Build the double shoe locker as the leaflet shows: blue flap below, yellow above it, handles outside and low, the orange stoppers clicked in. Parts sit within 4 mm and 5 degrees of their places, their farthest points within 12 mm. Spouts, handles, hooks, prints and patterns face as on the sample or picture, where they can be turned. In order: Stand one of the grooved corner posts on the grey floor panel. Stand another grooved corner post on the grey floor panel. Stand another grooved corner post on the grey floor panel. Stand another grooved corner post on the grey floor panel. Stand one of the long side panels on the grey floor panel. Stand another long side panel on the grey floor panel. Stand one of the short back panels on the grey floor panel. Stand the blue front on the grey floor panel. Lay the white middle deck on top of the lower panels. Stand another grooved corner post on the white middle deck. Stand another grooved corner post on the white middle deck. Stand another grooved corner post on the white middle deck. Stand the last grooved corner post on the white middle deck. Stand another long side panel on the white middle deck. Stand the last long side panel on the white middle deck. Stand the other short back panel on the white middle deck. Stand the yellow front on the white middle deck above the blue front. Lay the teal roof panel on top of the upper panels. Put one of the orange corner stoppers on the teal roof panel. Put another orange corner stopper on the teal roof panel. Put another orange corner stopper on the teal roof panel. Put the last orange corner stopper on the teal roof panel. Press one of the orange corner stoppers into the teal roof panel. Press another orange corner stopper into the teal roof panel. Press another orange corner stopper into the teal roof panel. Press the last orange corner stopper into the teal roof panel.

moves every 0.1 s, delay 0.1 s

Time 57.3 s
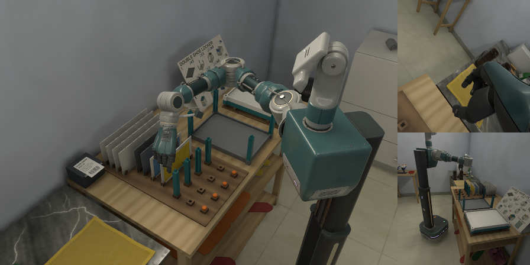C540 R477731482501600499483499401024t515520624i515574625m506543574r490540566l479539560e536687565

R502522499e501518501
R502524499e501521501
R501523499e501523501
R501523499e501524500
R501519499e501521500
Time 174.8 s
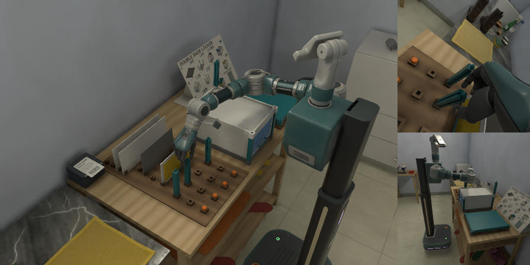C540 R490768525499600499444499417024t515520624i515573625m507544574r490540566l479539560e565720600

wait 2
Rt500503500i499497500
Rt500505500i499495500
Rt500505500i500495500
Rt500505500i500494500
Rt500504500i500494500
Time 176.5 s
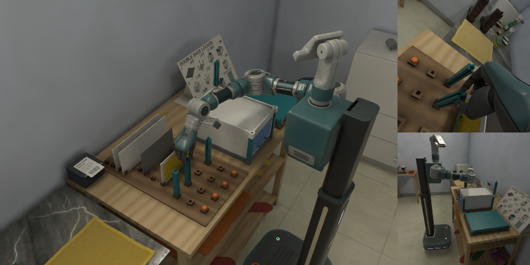C540 R490767525499600499444499417007t515530624i516560625m507544571r490540563l479539557e565720600

R501472500m500500497l500500498
R501465502m500500497r500500497l500500498e498479502
R501456507e500476504
R501452514m500500497r500500497l500501498e502475506
R501453524e506477510
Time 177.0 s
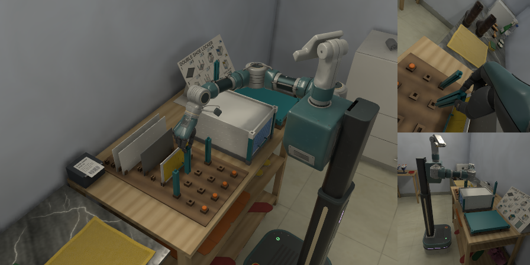C540 R490750528499600499444499417007t515530624i516560625m507544567r491540559l479540554e565712601

R501458533m500500497r499501498l500501498
R501465541
R501471546
R502478549500499499500m499501498r500501499l500501499
R501481550
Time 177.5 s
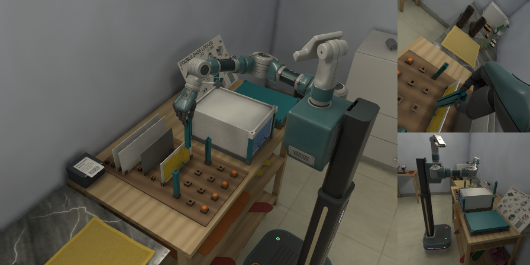C540 R490732547499600499444498417007t515531624i516560625m507544564r490541557l478541552e570703608

R501482550
R501482550r500502499e511490510
R501482551
R501482551
R501482550
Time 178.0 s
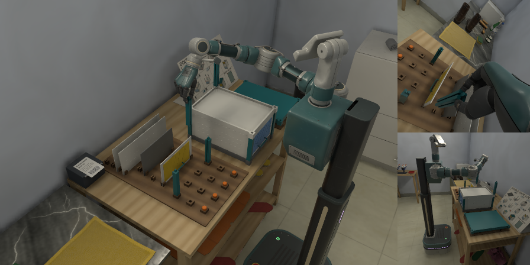C540 R490723574500600499445499417007t515531624i516560625m506545562r490543556l478542551e577700614

R500482550
R500483549
R501484547
R501493538
R501505528
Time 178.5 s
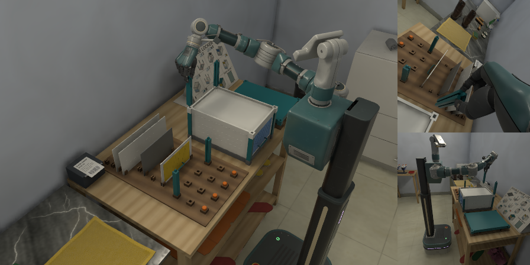C540 R490715600500600499445499417007t515531624i516560625m506545562r490543556l478542551e578695614

R500512515
R500512505
R501508499501499500500
hold
R501500498501500500500
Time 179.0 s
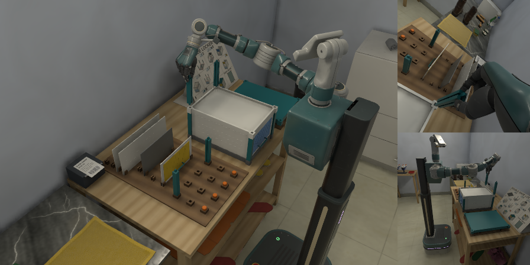C540 R490720607500600499445499416007t515531624i516560625m506545562r490543556l478542551e577696614

hold
R500500498
R501504497501502500500e502500502
R502508495501503500500e505504505
R503509496e505505505
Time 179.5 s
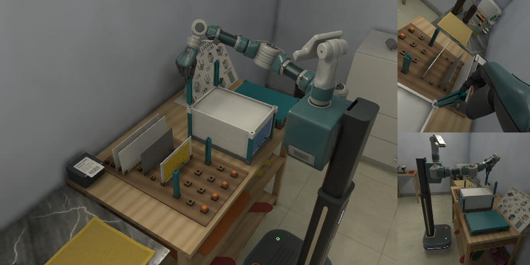C540 R490721606500600501444501417007t515531624i516560625m506545562r490543556l478542551e578696615

R501508497
R500507498
R500507497
hold
R501502499
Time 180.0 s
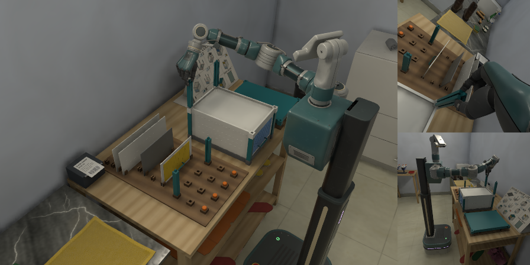C540 R491725606499600501443500418007t515531624i516560625m506545562r490543556l478542551e580698616

Rt502515496
hold
R500503498t503519494i503483494m500500501
R500505499t505531487i506471486m500500502r500499501
R501508499t506540479i508462478m500500501r500500501
R501511500t506540479
R501513500i509461477r500501500
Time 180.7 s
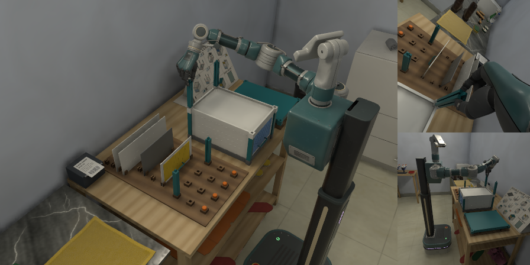C540 R491725606499600501443500418006t515532624i516560625m506545563r490543556l478542551e580699616

R501515501
R501516501t505538480m500500499r499500499
hold
R500512500
hold
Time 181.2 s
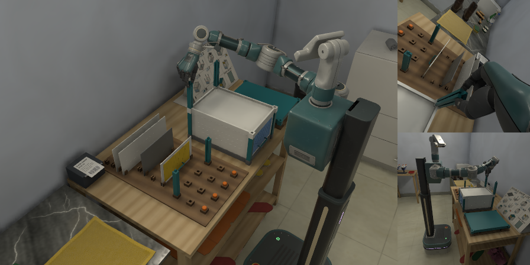C540 R491727606498600500443499418005t516533623i515561625m506545563r490543556l478542551e580700617

hold
R501506500t503530487i506468485
R501501500t501511497i502488497
R501500499t500499500i500501500
hold
Rt500499499i499502499
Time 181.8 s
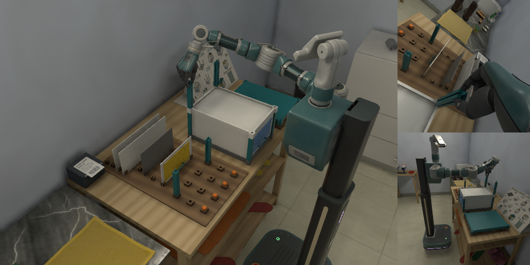C540 R491726606499600501443500418008t515531624i516562626m506545562r489543556l478542551e580700617

Rt500499500i499502500
Rt500494500i500505500m500500502r500499501l500499501
Rt500488501i500511500r500500503l500500503
Rt500490501i500508500m500499507r500499504l501498505
R500498498t500495501m500500506r501497504l501499503
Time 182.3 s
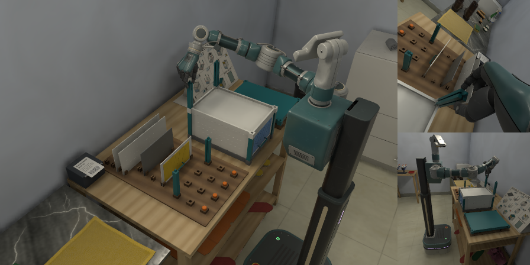C540 R491727606500600501443500418020t515523624i515571625m506545564r489542558l478541553e580700617

R500489498t500499500m500500506r500498505l501498505
R500478496m500500505r500499505
R503467490m500499504r500500504
R507466481m500499503l500500502e501483498
R514484468r500500501e513494509
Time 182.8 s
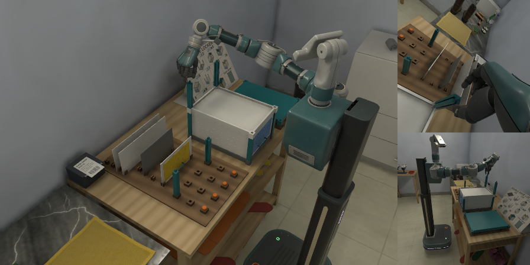C540 R491717604500600501443500418023t515520624i515573625m506544573r490540565l479539559e579696616

R519508457500499500500r500500501
R522523452
R522525451
R521525451
R521526451
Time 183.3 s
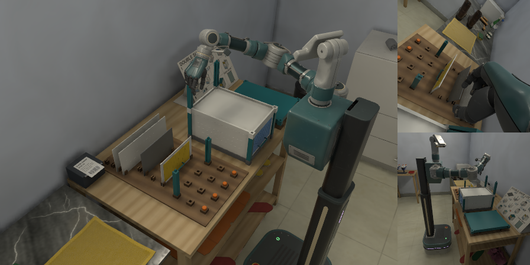C540 R501722583499600501444500417023t515520624i515573625m506543574r490540566l478539560e587699622

R520531454499500500500e507516505
R518536458
R515542466
R511546473
R507545483e503522500
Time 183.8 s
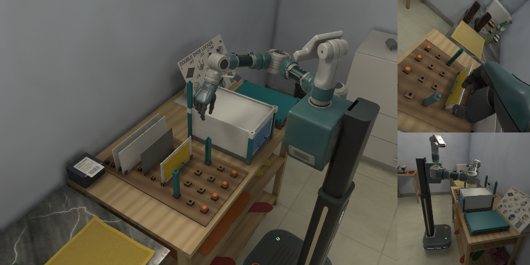C540 R511740562499600500444500417023t515520624i515573625m506543574r490540566l478539560e591708624

R504539490e505518501
R502528495
R501520498
R500510499
hold
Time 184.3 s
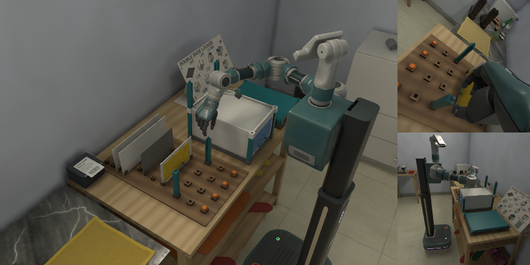C540 R512756559499600500444499417023t515520624i515573625m506543574r490540566l478539560e592717624

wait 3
R500499498
hold
R500499498
hold
hold
R500500498
R500501498
R500508498
R500516499500501500500
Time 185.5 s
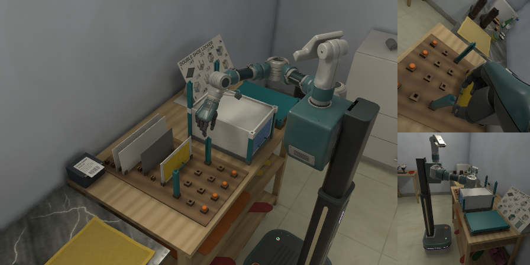C540 R512756559499600500444499417023t515520624i515573625m506543574r490540566l478539560e592718624

R501521499
R501522500500501501500
R501520499
R500515498
R500508498
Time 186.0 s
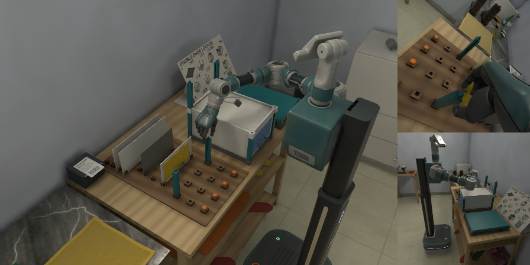C540 R512766559499600499443499418023t515520624i515573625m506543574r490540566l478539560e594723624

hold
hold
hold
Rt500505500i500495500
hold
Ri500495500
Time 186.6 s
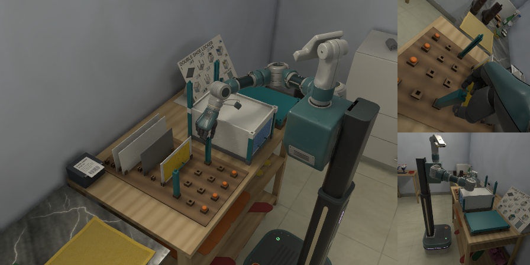C540 R512768559498600499443499418020t515522624i515571626m506543574r490540566l478539560e594724624

Rt500504500i500494500
Rt500504500
Ri500494500
Rt500504500i501494500
Rt500504500i501494500
